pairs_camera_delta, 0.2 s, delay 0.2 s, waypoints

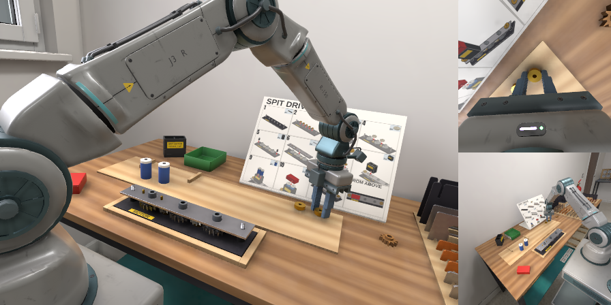R 237 148 705, -8 94 32, 41 32 -85, 29. Base. Camera 1220, 9 -94 -32

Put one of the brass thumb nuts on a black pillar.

position x=-3 y=-35 z=-16 rotation rx=-0.1 ry=+0.0 rz=+0.0 grip=-10
